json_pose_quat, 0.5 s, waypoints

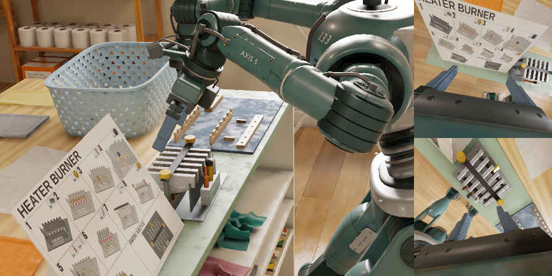R 420 -31 235, 0 1 -100, 83 -56 -1, 60. L 386 336 312, 47 -3 -88, -7 -100 -1, 110. Base. Camera 88 1441 792, 19 -90 -40, -98 -18 -5
{"right": {"position": [0.420, -0.031, 0.235], "rotation": [0.004, -0.884, -0.468, -0.001], "gripper": 0.060}, "left": {"position": [0.386, 0.336, 0.312], "rotation": [0.005, 0.970, -0.034, 0.242], "gripper": 0.110}, "base": [0.000, 0.000, 0.000]}

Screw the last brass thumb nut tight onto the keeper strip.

{"done": true}
